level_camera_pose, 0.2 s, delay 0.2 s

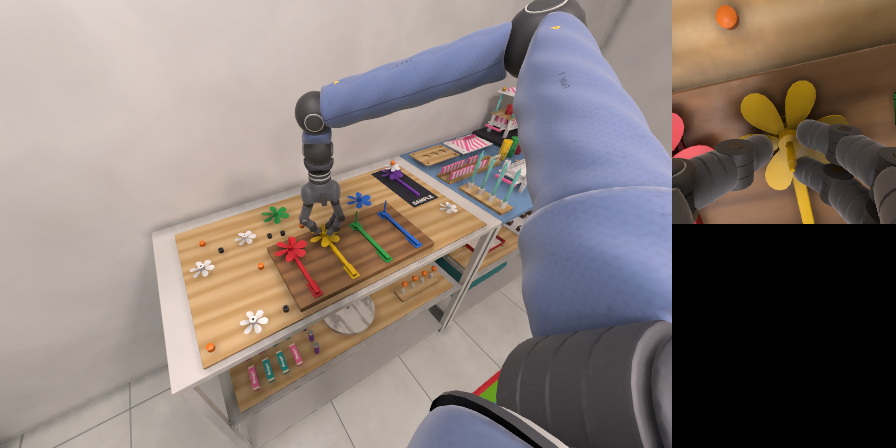R -41 581 639, 2 100 -1, 97 -1 25, 15, tips 0 -20 176, 15 19 178, -15 18 178. Base. Head -28 41. Camera 659, 0 66 75, 100 0 0
R490645410502600499597499525015t500500500i500500500m500500500 B500500500 E500500

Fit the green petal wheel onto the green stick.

R490634410500600500596500527021t500497500i500502500m500503500
